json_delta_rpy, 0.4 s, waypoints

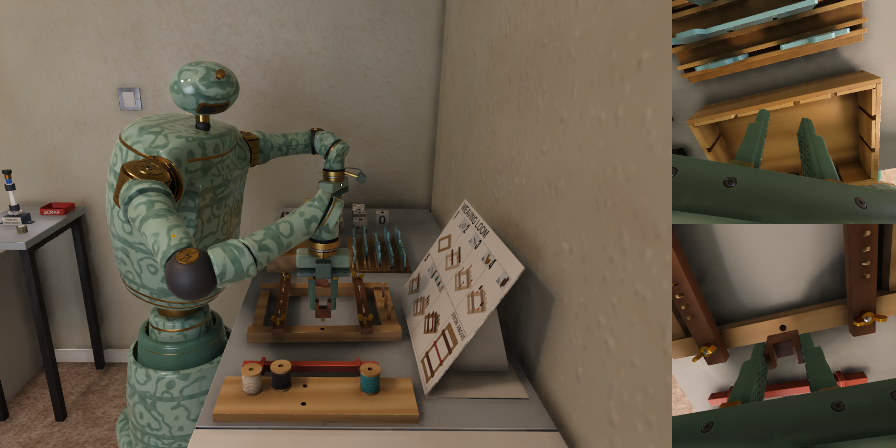R 509 -211 91, 0 0 -100, 95 31 0, 33. L 396 262 127, 0 0 -100, -19 -98 0, 30. Base. Camera 797 -1133 602, -26 91 -32, 96 27 1

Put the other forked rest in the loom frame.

{"right": {"position": {"x": -0.8, "y": 1.0, "z": -7.5}, "rotation": {"roll": 0.1, "pitch": -0.1, "yaw": 0.0}, "grip": 0.00}, "left": {"position": {"x": -0.1, "y": -0.2, "z": 0.0}}, "base": {"forward": -0.1, "left": -0.1, "turn_left": 0.0}}
